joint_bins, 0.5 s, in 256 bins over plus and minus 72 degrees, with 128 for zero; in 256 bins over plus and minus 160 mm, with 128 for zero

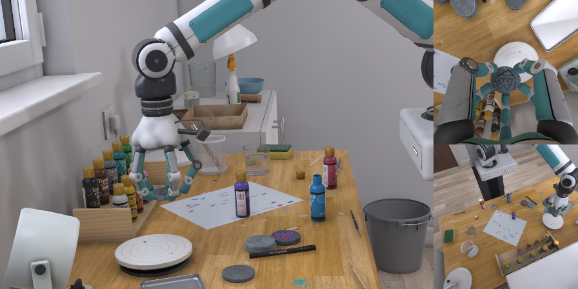R joints -22 42 76 0 61 9, 654 245 891, 0 0 -100, 97 24 0, 56, tips 0 -37 146, 34 -11 145, 20 28 145, -21 29 145, -34 -11 145. Torso joints 602. Camera 376 1409 1268, 14 -96 -24, -99 -13 -6

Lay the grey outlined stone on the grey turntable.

126 144 114 128 126 141 66 128 128 128 128 128 128 128 128 128 128 128 128 128 128 128 128
